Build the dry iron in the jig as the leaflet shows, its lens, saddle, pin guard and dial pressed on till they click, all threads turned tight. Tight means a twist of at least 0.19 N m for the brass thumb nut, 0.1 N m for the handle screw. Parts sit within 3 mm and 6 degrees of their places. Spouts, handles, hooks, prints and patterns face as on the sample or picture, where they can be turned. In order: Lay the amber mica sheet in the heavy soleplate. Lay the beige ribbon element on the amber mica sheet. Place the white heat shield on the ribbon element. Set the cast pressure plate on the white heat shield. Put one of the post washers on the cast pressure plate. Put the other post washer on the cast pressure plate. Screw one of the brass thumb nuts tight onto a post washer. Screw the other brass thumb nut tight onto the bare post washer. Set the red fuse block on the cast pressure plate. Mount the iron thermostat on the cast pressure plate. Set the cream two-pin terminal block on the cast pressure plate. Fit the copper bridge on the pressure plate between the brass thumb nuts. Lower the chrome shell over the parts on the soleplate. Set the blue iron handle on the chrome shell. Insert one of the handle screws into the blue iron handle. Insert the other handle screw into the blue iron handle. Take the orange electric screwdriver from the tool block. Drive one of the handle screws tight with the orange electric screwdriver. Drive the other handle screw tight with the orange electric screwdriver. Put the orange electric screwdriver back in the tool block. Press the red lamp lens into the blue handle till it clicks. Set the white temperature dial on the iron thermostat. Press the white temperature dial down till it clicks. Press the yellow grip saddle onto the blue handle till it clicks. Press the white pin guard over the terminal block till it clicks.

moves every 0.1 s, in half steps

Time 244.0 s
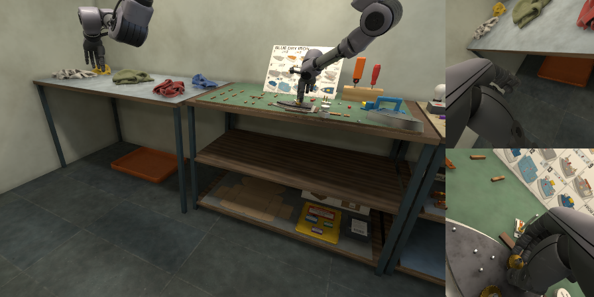C526 R598579556500600500529501596018t515530624i522564625m505562625r488543556l472540551e622493466 L364541542500600500547500412096t515512623i526395624m505394625r484394622l460398603e429501461

R501500504500604500500t501510497i500495498
R501500502501608498500t501512496i500495498m500496499
R501500502501610498500t501513496i500495498
R501500502499606498500
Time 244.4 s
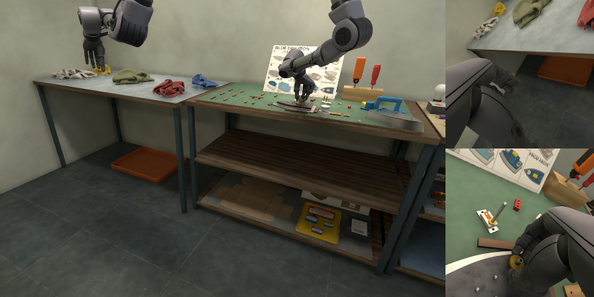C526 R598579556499600501588500548018t514530624i522564625m505562625r488543556l472540551e604504469 L364541542500600500547500412096t515512623i526395624m505394625r484394622l460398603e429501461

R501500502498606499500
R501500502498598499500
R501500502498582499500
R501500502498554499500
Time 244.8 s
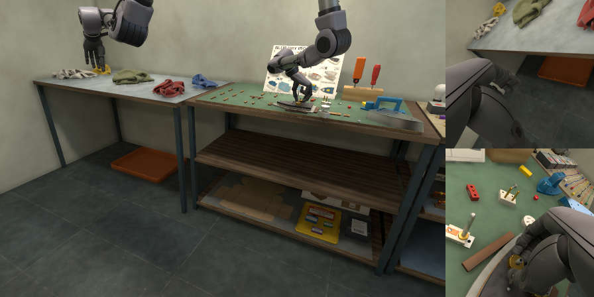C526 R598579557500600501599500485018t514531624i522564625m505563625r488543556l472540551e595511482 L364541542500600500547500412096t515512623i526395624m505394625r484394622l460398603e429501461

R501500502498526499500
Rt503510497i500495499
Rt503508498i500496499m500497499
hold
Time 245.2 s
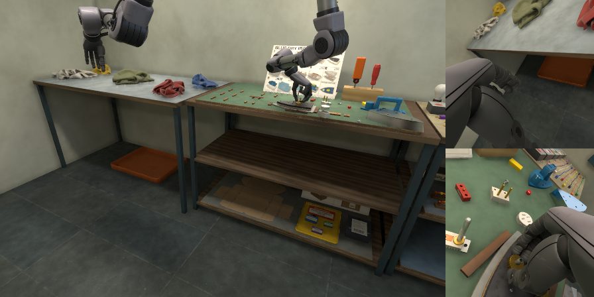C526 R598579557500600500598500479018t515530624i522564625m505563625r488543556l472540551e595512486 L364541542500600500547500412096t515512623i526395624m505394625r484394622l460398603e429501461

hold
Rt501506498i500497499m500498499
Rt500502500i500499500m500499500
Rt500499500i500501500m500501500
hold
Ri500501500m500501500
R502500501t500499500i500501500m500501500
Rt500497500i500503500m500503500
Rt501497500m500503500
hold
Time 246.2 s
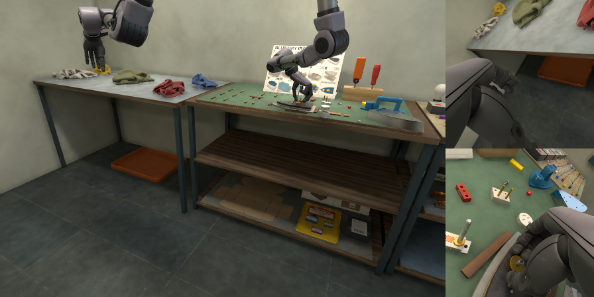C526 R598579557500600500598500479026t515526624i522567625m505566625r488543556l472540551e595512486 L364541542500600500547500412096t515512623i526395624m505394625r484394622l460398603e429501461

Rt500499500i500501500m500503500r500498504l500499503
R498500499500496500500i500501500r500497506l501498505
R498500499500474500500r500497507l501498506
R498500499500448500500t500499500r500499505l500499505
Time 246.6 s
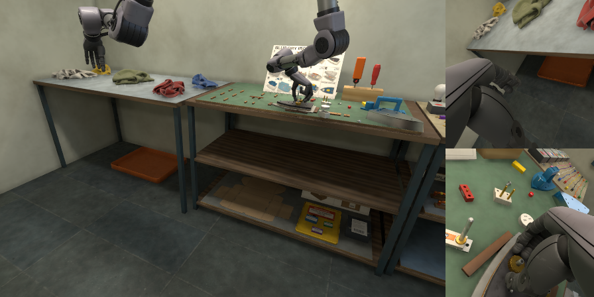C526 R598579557500600500598500482029t515525624i522568625m505569625r489541561l473538555e595511484 L364541542500600500547500412096t515512623i526395624m505394625r484394622l460398603e429501461

R499500498500422500500r500500504
R499500498500404500500l500500502
R501500496502396501500
R501500496502396501500r500500501
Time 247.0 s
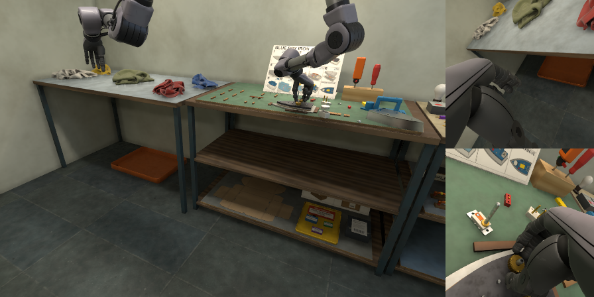C526 R598579557500600499587500549030t515524624i522569625m505569625r489540565l473538559e602506471 L364541542500600500547500412096t515512623i526395624m505394625r484394622l460398603e429501461

R501500498502394501500
R500500500501394502500
R502500499501392502500
R502498499501394502500
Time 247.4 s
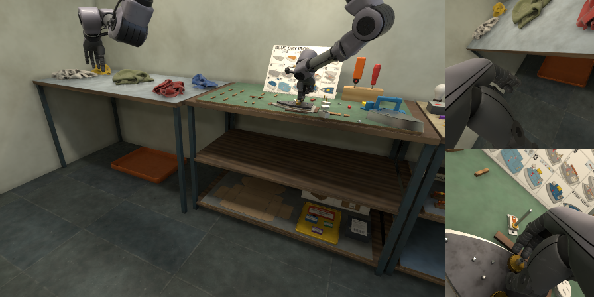C526 R598579556501600500529500596030t515524624i522569625m505569625r489540566l473538559e619495465 L364541542500600500547500412096t515512623i526395624m505394625r484394622l460398603e429501461

R502498499499402502500
R502498501499412502500
R502498501501420502500
R502498501501426502500
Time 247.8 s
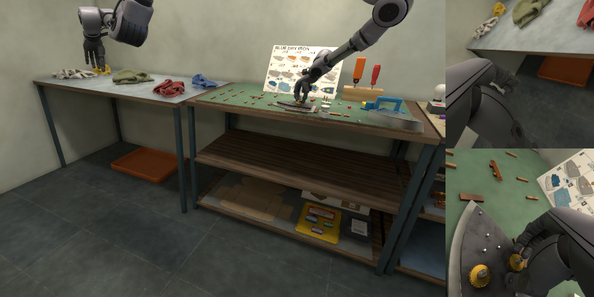C526 R598579556500600500464500593030t515524624i522569625m505569625r489540566l473538559e634485473 L364541542500600500547500412096t515512623i526395624m505394625r484394622l460398603e429501461

R501500502500432500500
R501500502498434499500
R500500500498434499500
R501500498498432499500
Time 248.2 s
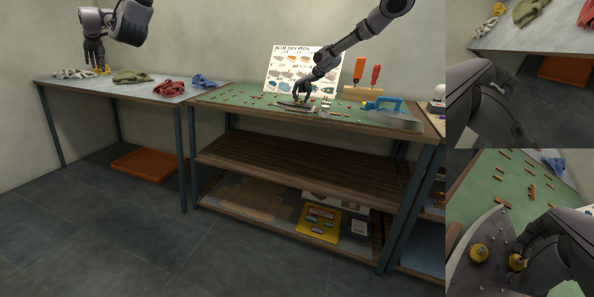C526 R599579556500600500429500570030t515524624i522569625m505569625r489540566l473538559e643477486 L364541542500600500547500412096t515512623i526395624m505394625r484394622l460398603e429501461

R501500498498432499500
R500500500498422499500
R499498502498412501500
R499498502498404501500
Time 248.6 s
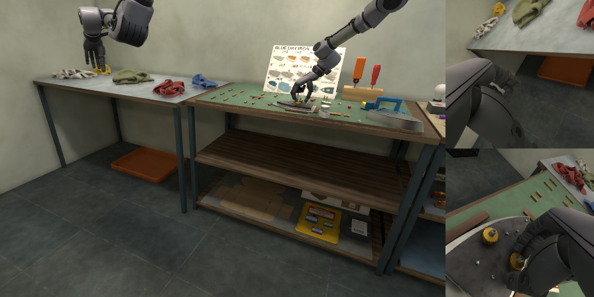C526 R599579556501600501401501516030t515524624i522569625m505569625r489540566l473538559e646474502 L364541542500600500547500412096t515512623i526395624m505394625r484394622l460398603e429501461

R499498502498396501500
R498498499498408501500
R498500499498424499500
R501500498496454499500
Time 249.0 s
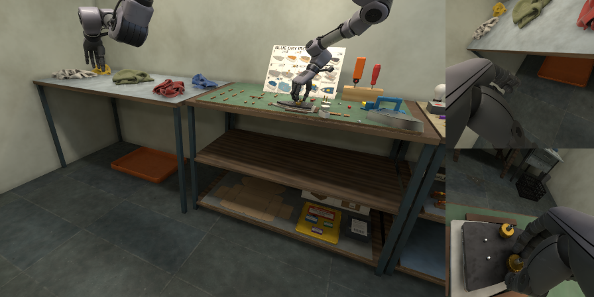C526 R598579557499600501409500458030t515524624i522569625m505569625r489540566l473538559e638483509 L364541542500600500547500412096t515512623i526395624m505394625r484394622l460398603e429501461

R501500498496482499500
R502500501499496498500
Rm500499500
Rt500503500i500497500m500496500
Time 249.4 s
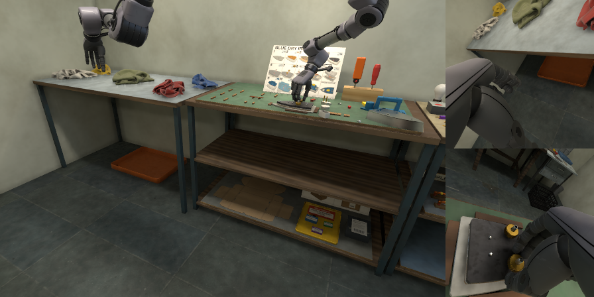C526 R599579557500600500416500446030t515524624i522569625m505569625r489540566l473538559e636485509 L364541542500600500547500412096t515512623i526395624m505394625r484394622l460398603e429501461

Rt500507500i499493500m500495500
Rt500510500i499491500m500495500
Rt500503500i500499500m500495500
R500500500t500498500i500502500m500495500
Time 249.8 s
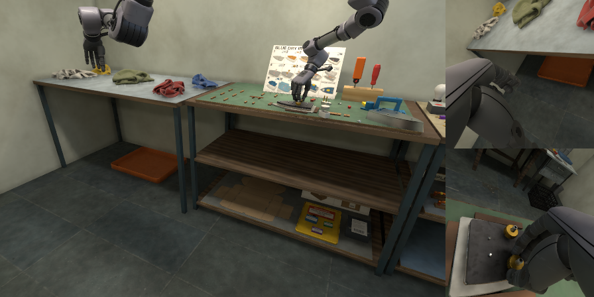C526 R599579556500600500416500446019t515530625i522564626m505564626r489540566l473538559e636485509 L364541542500600500547500412096t515512623i526395624m505394625r484394622l460398603e429501461

Rt501503499i500496499m500499499
Rt501509498i499493499m500497498r500500497l500500498
R502500501500502500500t500507498i500495499m500498498
R500500500500520500500t500507499i500495499m500497499r500500497l500500497
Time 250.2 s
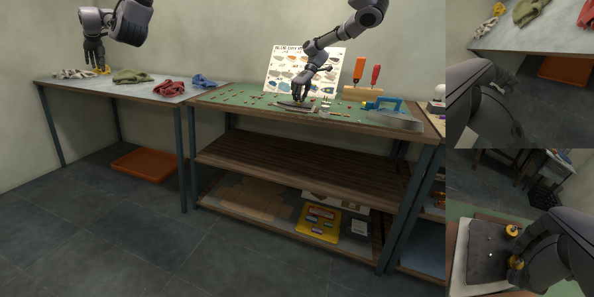C526 R599579556500600500416500446018t515530624i522564626m505563625r489540564l473538558e637485509 L364541542500600500547500412096t515512623i526395624m505394625r484394622l460398603e429501461

R500500500500544500500t501508498m500496498r500500497
R500500500500570500500t501509498i500494499r500500497l500500498
R500502500500590500500r500500497l500500498
R500500500502596501500t502510497i499493498m500496499r500500497l500500498
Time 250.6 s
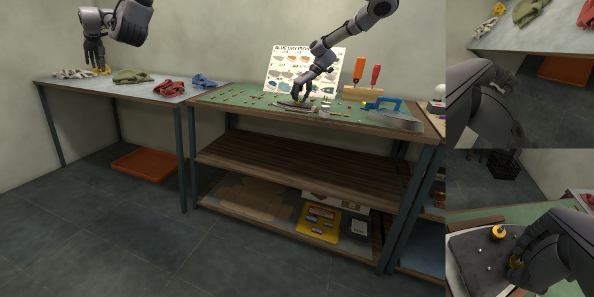C526 R598579556501600499400501498018t514531624i522564626m505563624r489540560l473538555e643477506 L364541542500600500547500412096t515512623i526395624m505394625r484394622l460398603e429501461

R502502499502598499500t502512497m500495499l500501498
R502502501502588501500t502513496i499492497r500501497l500501498
R500502500502578501500m500494498l500501498
R500502500502570501500l500501498
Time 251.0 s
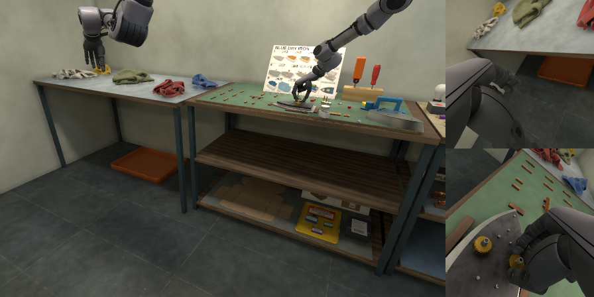C526 R598579556500600499417501556017t515531624i522564625m505562625r488541557l473539552e646474494 L364541542500600500547500412096t515512623i526395624m505394625r484394622l460398603e429501461

R500500500502568499500r500501499
R500500500502568499500
R500500500502570499500t501511497m500496498r500502499l500501499
R499500502500572500500
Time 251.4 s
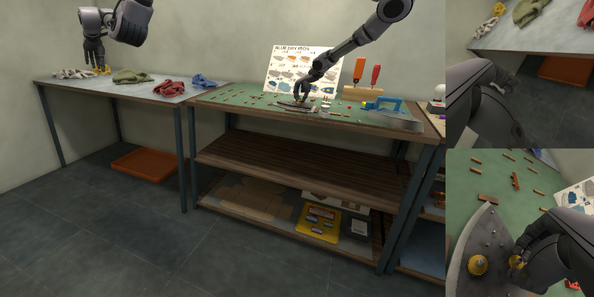C526 R598579556500600499453500588017t515531624i522564625m505562625r488543556l472540551e637482477 L364541542500600500547500412096t515512623i526395624m505394625r484394622l460398603e429501461

R499502502500574500500
R499502502502578499500t501509498i499493499m500497499
R499500502502586499500
R499500502501594498500t502511497i499493498
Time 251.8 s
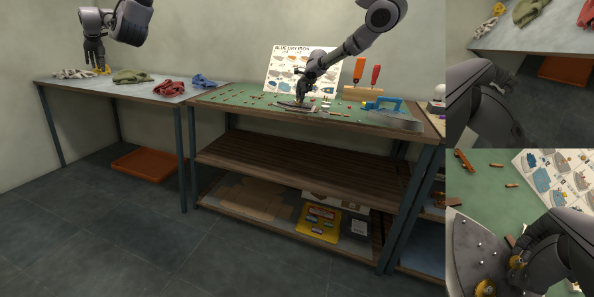C526 R598579556500600500510500600018t514530624i522563626m505563625r488543556l472540551e626490468 L364541542500600500547500412096t515512623i526395624m505394625r484394622l460398603e429501461

R501500502500586500500t502513496m500496498
R500500500500568500500t503514496i499493497m500495498
R502500501501538498500
R502500501501514498500t504511497m500496499
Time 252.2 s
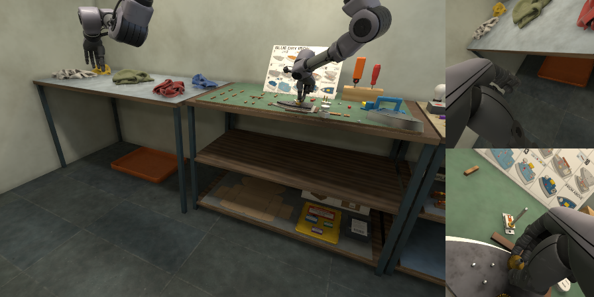C526 R598579556500600500548500588017t513531624i522563625m505563625r488543556l472540551e615497465 L364541542500600500547500412096t515512623i526395624m505394625r484394622l460398603e429501461

R502500501t504513496
Rt505514496m500495498
R499500502500502500500t505518494i499491497m500493497l500500501
R499500502500520500500t506530488i499484495m500487495r500499501
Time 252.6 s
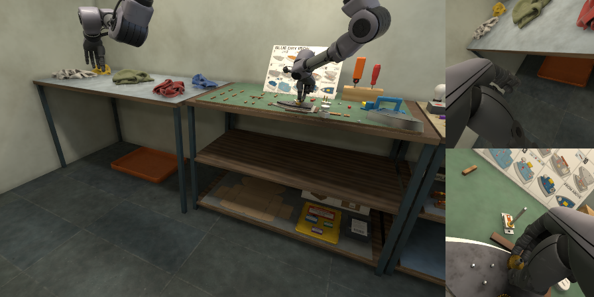C526 R598579556500600500550500586017t514531624i522563625m505562625r488543556l472540551e614498465 L364541542500600500547500412096t515512623i526395624m505394625r484394622l460398603e429501461

R501500502500540500500t508539481i498479492m500483492
R499500502500560500500t508539480
R501500502500574500500t509540480i498479491m500483492
R501500502500580500500r500501499l500500499
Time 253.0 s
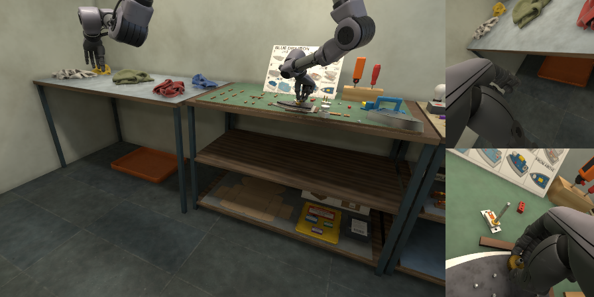C526 R598579557500600501583500556015t511532624i522562625m505561625r488542556l472540551e605504468 L364541542500600500547500412096t515512623i526395624m505394625r484394622l460398603e429501461

R501500502498580499500
R501500502498572499500
R499500502499556498500t514538481i498480492m500484493
R500500500499530498500
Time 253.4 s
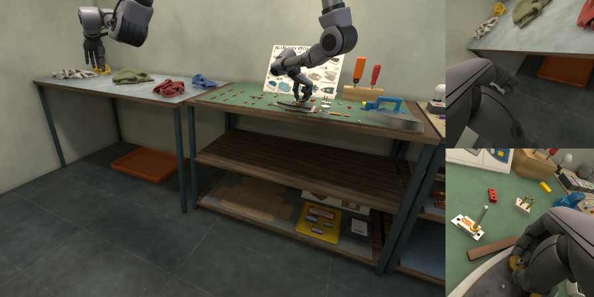C526 R598579557500600500599500515014t508532623i522561625m505561625r488543555l472540551e597509477 L364541542500600500547500412096t515512623i526395624m505394625r484394622l460398603e429501461

R500500500500512500500t516536482i498482493m500485493
Rt515535483m500485493
Rt512534484i499483493m500485493
Rt507526489i499487495m500489495
Rt502509498i500495499m500496499
Rt499500500i500501500m500500501
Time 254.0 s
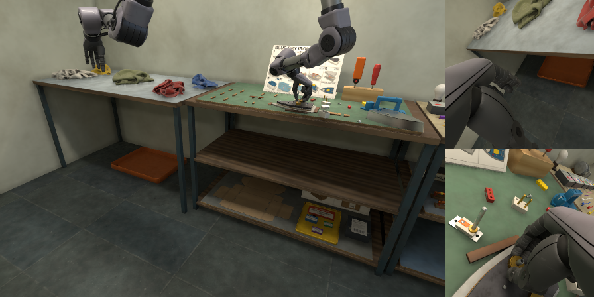C526 R598579557500600500599500513016t515531624i522562625m505562625r488543555l472540551e597510478 L364541542500600500547500412096t515512623i526395624m505394625r484394622l460398603e429501461

Rt499500500m500501500
Rt500500499i500501500
Rt500500499i500501500m500501499
Rt500498500i500503500m500503500
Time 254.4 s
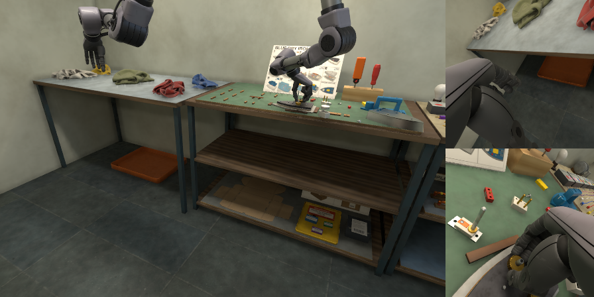C526 R598579557500600500599500512020t514528624i522564625m505564625r488543555l472540551e597510478 L364541542500600500547500412096t515512623i526395624m505394625r484394622l460398603e429501461

Rt500494500i501507500m500507500r500499503l500499502
Rt501494500i501507500m500505500r500497506l500499504
Rt501497500i500504500r500497506l500499505
R500500500500498500500i500500501r500498506l500499505
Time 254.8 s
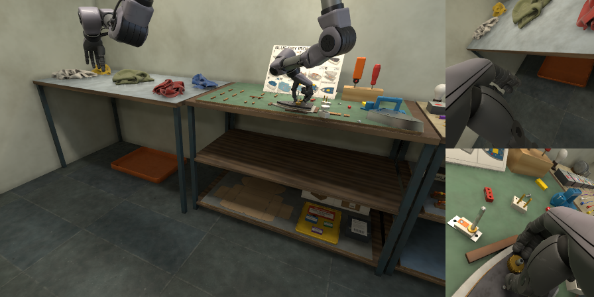C526 R598579557500600500599500512032t515523624i523571625m505569625r489541561l473539554e597510478 L364541542500600500547500412096t515512623i526395624m505394625r484394622l460398603e429501461

R500500500500482500500i500499500r500500505l500499504
R498500499500462500500i500499500l500499504
R499500498500444500500r500500502
R501500498500434500500
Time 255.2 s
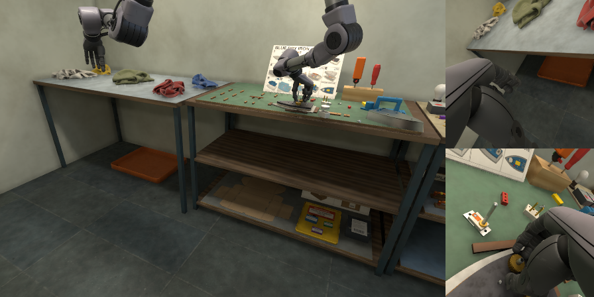C526 R598579557500600500591500541031t515524624i522569625m505569625r489540566l473538559e599508473 L364541542500600500547500412096t515512623i526395624m505394625r484394622l460398603e429501461

R502500501500436500500
R502500501500450500500
R500498500502470501500
R500498500
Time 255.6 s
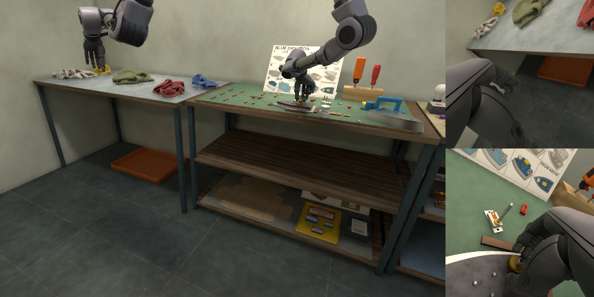C526 R598579556501600500574500567031t515524624i522569625m505569625r489540566l473538560e606503468 L364541542500600500547500412096t515512623i526395624m505394625r484394622l460398603e429501461

hold
Ri500498500m500498500
Rt500504501i500495500m500495500
Rt500508501m500495500
Rt500510500i499495500m500495500
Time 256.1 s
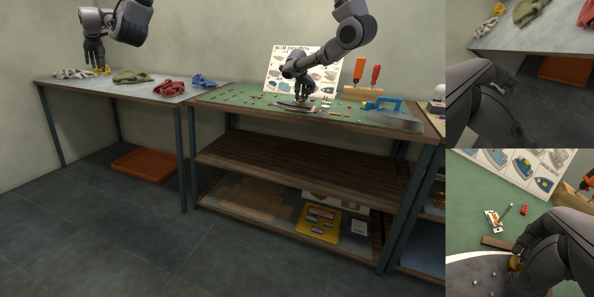C526 R598579557500600500574499567023t515527625i522566625m505565625r489540566l473538560e606503467 L364541542500600500547500412096t515512623i526395624m505394625r484394622l460398603e429501461

Rt500505500i499495500m500495500
Rt500503499i500499500m500499500
Rt502517494i499492497m500493497r500500499l500500499
Rt504532486i499485494m500487493r500500497l500500497
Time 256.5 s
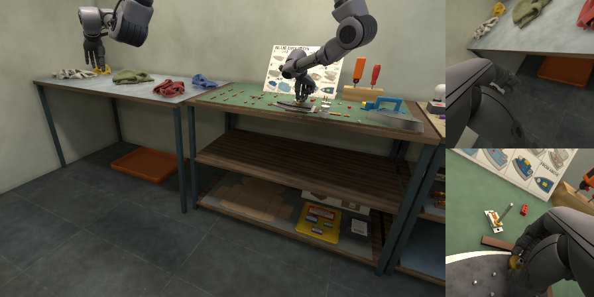C526 R598579556500600500574500567017t515531624i522563625m505562625r489540565l473538559e606503467 L364541542500600500547500412096t515512623i526395624m505394625r484394622l460398603e429501461

R500500500500504500500t506541479i498480491m500482490
R501500502500518500500r500500497
R501500502500538500500t506539480i498480492m500482491r500500497l500500498
R502500501500558500500l500500498
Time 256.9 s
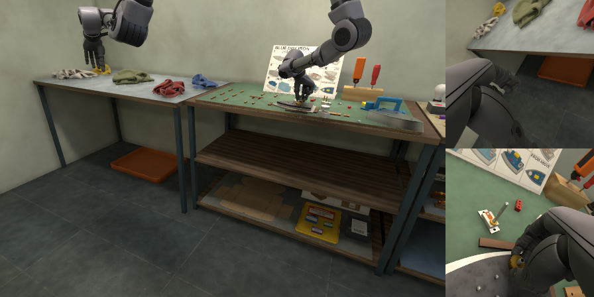C526 R598579557500600500582500557015t512532624i522562625m505562624r489540562l473538556e604505469 L364541542500600500547500412096t515512623i526395624m505394625r484394622l460398603e429501461

R504500501498568499500r500500497l500500498
R502500499498564499500t511539480r500501497l500500498
R502500499498552499500t514538481i499483493l500501498
R502500499500530500500t516537482i499484494m500482491r500501498l500501498
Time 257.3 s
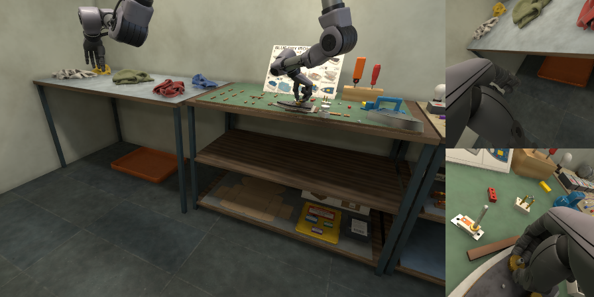C526 R598579557500600500599500514013t507533623i522561625m505561624r488541558l473538553e597509477 L364541542500600500547500412096t515512623i526395624m505394625r484394622l460398603e429501461

Rt516535484m500485493r500501498l500501498
R500498500t516534484i499485494m500486493l500501498
Rt516533485r500501499
Rt512525491i499488496m500490496
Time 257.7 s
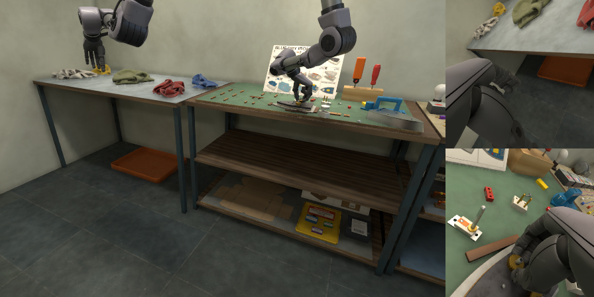C526 R598579556500600500599500513014t509533624i522562625m505561624r488542556l472539551e597510478 L364541542500600500547500412096t515512623i526395624m505394625r484394622l460398603e429501461

Rt504509498i500495499m500497499
Rt499500500i500499500m500501500r500499501l500499501
Rt499500500i500500499
Rt500500499i500501500m500501500
Rt501500500
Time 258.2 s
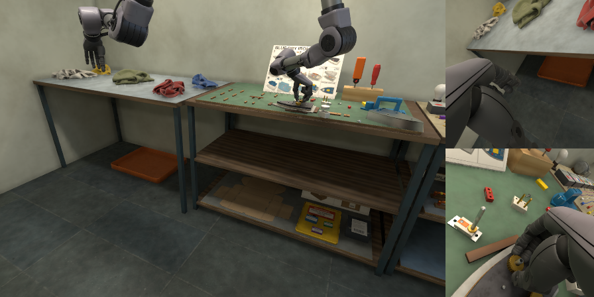C526 R598579557500600500599500512018t507530624i522564625m505563625r488541557l473539552e597510478 L364541542500600500547500412096t515512623i526395624m505394625r484394622l460398603e429501461

Rt501498499i500503500m500503499
Rt503493500i501506500m500507500r500500502l500500502
Rt506493500i501507500m500508500r500499505l500499504
Rt506496501i500504500m500504501r500499506l500499505
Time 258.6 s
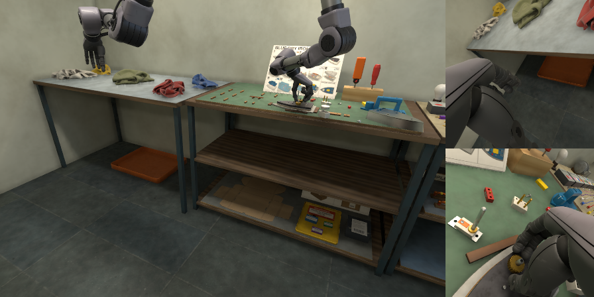C526 R598579557500600500599500512029t510525624i522569625m505569625r488541559l473538554e597510478 L364541542500600500547500412096t515512623i526395624m505394625r484394622l460398603e429501461

R500498500t504500501i500500501m500500501r500499506l500499505
R500488500i500498500
R500474500t501501500l500500502
R502464501t501501500m500499500r500500501
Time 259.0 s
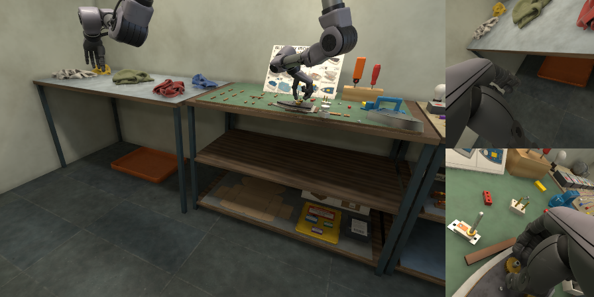C526 R598575557500600500599500512029t514525624i522569625m505569626r489540565l473537559e598509478 L364541542500600500547500412096t515512623i526395624m505394625r484394622l460398603e429501461

R500460500r500500501
R500468500
R500480500
R500490500
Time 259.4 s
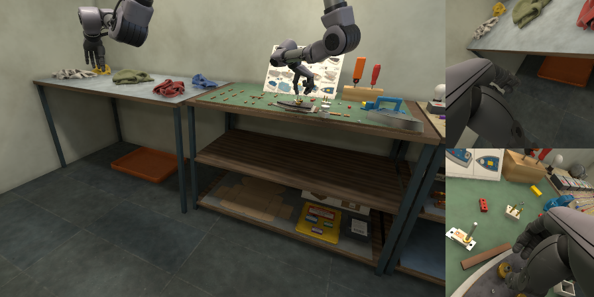C526 R598570557500600500599500512028t515525624i522569625m505569625r489540566l473537559e600509477 L364541542500600500547500412096t515512623i526395624m505394625r484394622l460398603e429501461

R500496500
R500498500
hold
hold
R507500506493492504500t500502500i500498500m500498500
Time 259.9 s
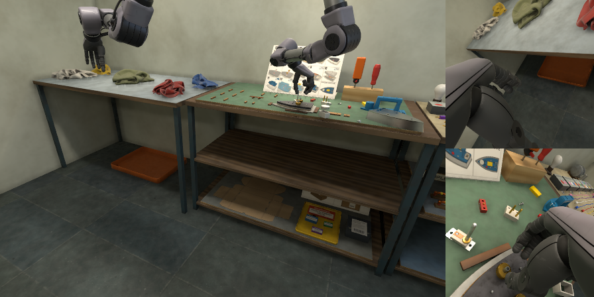C526 R598569557500600500599500512028t515525624i522569625m505568625r489540566l473537559e600509477 L364541542500600500547500412096t515512623i526395624m505394625r484394622l460398603e429501461

R513502514485480508500t501510498i500496499m500495498r500500499
R520502523477468514500t500501500i500500501m500499500r500500501
R522504525469456520500t500504499i500499500m500498499r500501500
R525506528464448525500t500496501m500501501r500500501
